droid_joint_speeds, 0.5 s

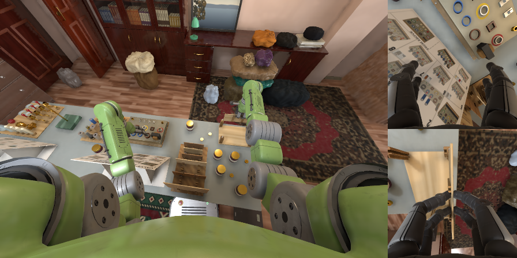R joints 10 31 40 16 29 -99 26, 656 -302 166, 8 -3 -100, 99 -9 8, 0, tips 18 -8 146, 18 7 146, -18 6 146, -18 -8 146. L joints 24 -26 77 59 125 141 -126, 428 352 220, 0 0 -100, 67 -74 0, 126, tips 18 74 147, 18 -74 147, -18 -74 147, -18 74 147. Torso joints 843. Base. Camera 102 1 879, 52 1 -85, 2 -100 0

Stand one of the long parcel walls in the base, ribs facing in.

[0.03, 0.03, -0.06, -0.01, 0.03, 0.04, -0.05, 1.00, 0.000, 0.000, 0.000, 0.000, 0.000, 0.000, 0.000, 0.000, 0.000, 0.000, 0.000, 0.000, 0.00, 0.00, 0.00, 0.00, 0.00, 0.00, 0.00, 0.00, 0.000, 0.000, 0.000, 0.000, 0.000, 0.000, 0.000, 0.000, 0.000, 0.000, 0.000, 0.000, 0.000, 0.000, 0.000, 0.000]
